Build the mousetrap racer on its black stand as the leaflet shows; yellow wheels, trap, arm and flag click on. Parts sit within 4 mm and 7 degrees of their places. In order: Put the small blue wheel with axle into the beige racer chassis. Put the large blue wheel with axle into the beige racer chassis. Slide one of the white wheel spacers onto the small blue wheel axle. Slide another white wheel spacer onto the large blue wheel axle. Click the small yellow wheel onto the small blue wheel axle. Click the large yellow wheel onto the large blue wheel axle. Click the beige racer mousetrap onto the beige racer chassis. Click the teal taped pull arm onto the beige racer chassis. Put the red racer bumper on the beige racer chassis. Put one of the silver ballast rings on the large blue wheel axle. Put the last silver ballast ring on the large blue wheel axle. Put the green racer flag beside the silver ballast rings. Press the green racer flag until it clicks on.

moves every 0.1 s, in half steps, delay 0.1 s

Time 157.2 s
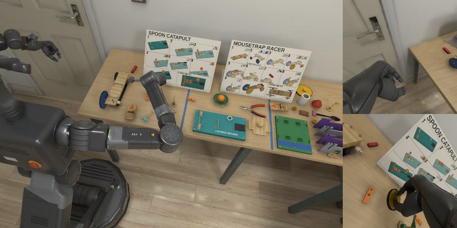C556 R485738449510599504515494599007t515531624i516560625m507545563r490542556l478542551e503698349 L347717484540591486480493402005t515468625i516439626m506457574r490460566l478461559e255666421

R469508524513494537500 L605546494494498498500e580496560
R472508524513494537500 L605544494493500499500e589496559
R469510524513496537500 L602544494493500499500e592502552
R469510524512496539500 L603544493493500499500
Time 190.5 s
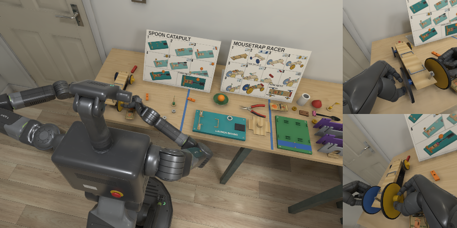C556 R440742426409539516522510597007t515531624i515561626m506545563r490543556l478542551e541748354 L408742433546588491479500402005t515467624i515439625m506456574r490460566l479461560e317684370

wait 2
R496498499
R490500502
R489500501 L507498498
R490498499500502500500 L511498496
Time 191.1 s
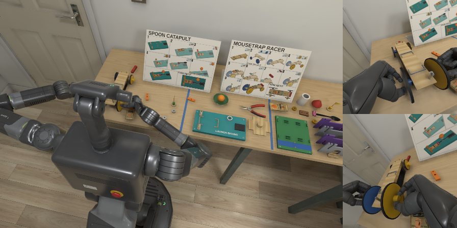C556 R440742427409539516522510597007t515531624i515561626m506545563r490543556l478542551e540748354 L408742433546588490479500402005t515467624i515439625m506456574r490460566l479461560e317684370

R488496498 L514498493
R486498498500502503500t502510497i502490496 L515498492
R481498497500502503500t503512497i502488496 L519498490
R477498499t502514496i502486495 L522498490
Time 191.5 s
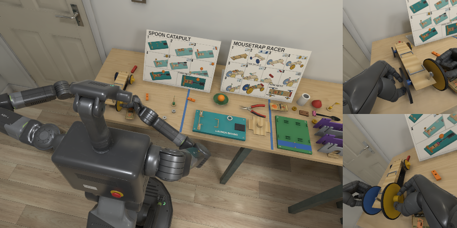C556 R439743427410539518524510597007t514531624i515561626m506545563r490543556l478542551e538749354 L409742433546589491480500402005t514467624i515438625m506456574r490460566l479461560e317684370

R474498499t503515495i503485495 L526500488t502501501
R470498498502500501500t504517495i503483494 L530500486
R470498498t504518495i503483494 Lt503501501
R470498498500498503500m500500499
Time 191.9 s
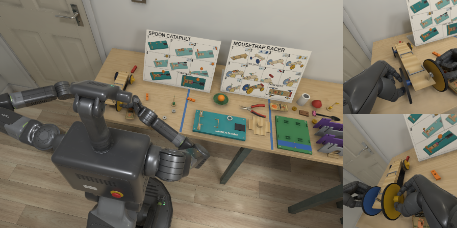C556 R439743427411540520526510596007t512530624i516560625m506545563r490543556l478542551e537750354 L409741433545589492482501402005t513467624i515438625m506456574r490460566l479461560e318684371

Lt504502501i500502500
Lt505502500
hold
R476500498 L522502490t506507500i500498500
R485500496 L513502490i500497500
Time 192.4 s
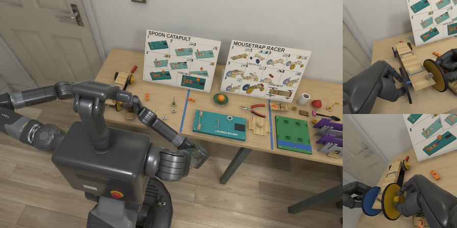C556 R439742427411540520526510596007t512531624i516560625m506545562r490543556l478542551e537750354 L409741433545589493482501402006t513467624i515438626m506456574r490460566l479461560e318684371

R495500493e504498498 L504500493t506508501
R506498492e514494496 L495500496t506507501i500497500
R511498493t502508498i502491497 L490500499t506506501i500497500
R509498492t499499500i500499500
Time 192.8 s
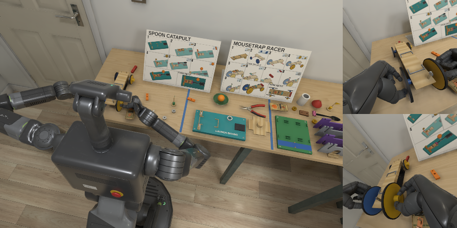C556 R439743426410539519525511596006t514532624i516561625m506545562r490543556l478542551e538750353 L408742433546588491480500402014t517474624i515435625m506456574r490460566l479461560e317684370

Rt499498500i499500500 Lt499498500i500499500
Rt498497500i499500499 Lt496496500i500501500
R503498497t499497500i500500499 Li500501500
Rt499496500i500501499
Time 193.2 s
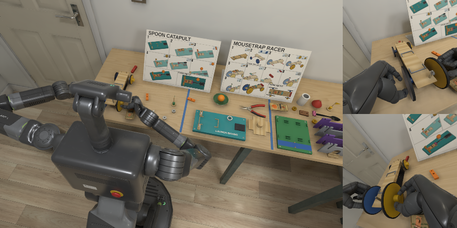C556 R440743426410539519525510596010t512530624i515564626m506545562r490543556l478542551e539750352 L407742433546588490479500402013t517473625i515435625m506456574r490460566l479461560e317685369

Rt501494500i500506499m500499504r500500503l500499503
Rt502495500i500506499r500499504
Ri500505500m500498508r500498507l501498506
Rt502498500i500502500m500499507
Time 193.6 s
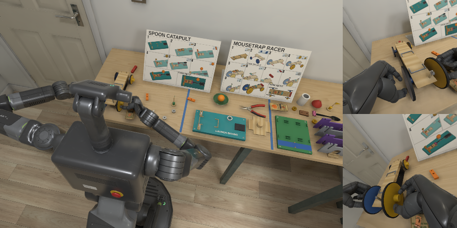C556 R440742426410539519525510596018t513524624i515570625m506544566r490542559l478541554e539750352 L407742433546588490479500402011t516472625i515435625m506456574r490460566l479461560e317685369

R508492499i500500501m500500506r500500503l500500503 L497498500
R519482495r500500502l500500502 L489498501
R535464493m500500502r500500502l500500502 L482498503
R546446489i500499500m500500502 L482498503
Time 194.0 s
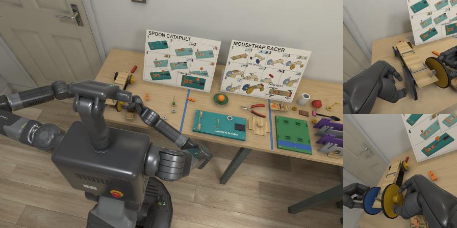C556 R442740425410539519525511596019t515523624i515571626m506543572r490541564l478540558e541749352 L406742433546588490479500402011t516472625i515435625m506456574r490460566l479461560e316685368

R546438489r500500502 L487498502
R539446491e536466510 L493498502
R526464493e525474508
Re512486505
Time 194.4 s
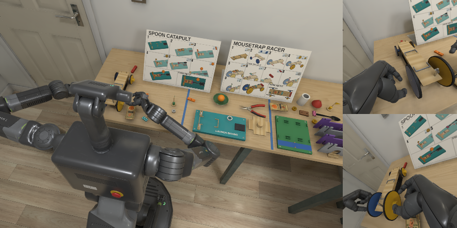C556 R450730423410539519525510596019t515523624i515571626m506543574r490541566l478539559e548743353 L403742434546588490479500402011t516472625i515435625m506456574r490460566l479461560e316685365

R504494498
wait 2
R501498498 Lt499501500i499498501
Lt499509501i499488502
Lt499523502i499474502
